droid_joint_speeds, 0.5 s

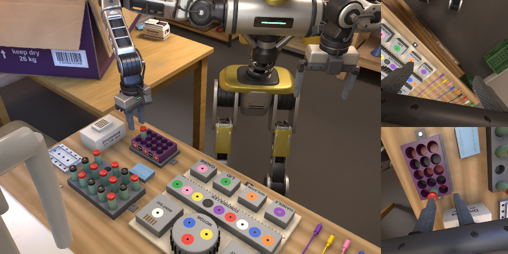R joints 21 102 -43 123 -93 65 -28, 289 -414 114, 0 0 -100, 82 -57 0, 34. L joints 111 33 -89 105 110 -97 74, 391 100 322, 0 0 -100, 0 100 0, 110. Torso joints 420. Base. Camera 1165 -178 797, -79 -5 -62, -8 100 1

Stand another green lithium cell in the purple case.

[0.18, -0.66, 0.33, -0.97, -0.19, 0.60, -0.63, 0.69, 0.00, 0.01, 0.00, 0.01, 0.00, 0.00, 0.00, 0.00, 0.000, 0.000, 0.000, 0.000]
